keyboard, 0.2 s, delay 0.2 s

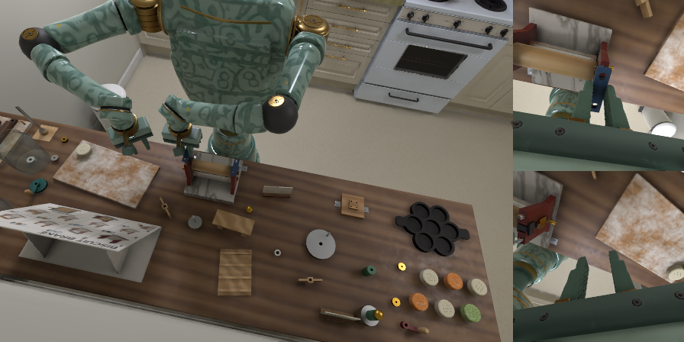R -318 794 511, 2 100 8, -89 5 -45, 30. L -173 817 517, 0 100 0, -98 0 17, 17. Base. Camera 1014, 7 87 48, 100 -8 0

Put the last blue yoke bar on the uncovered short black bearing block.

L> x17
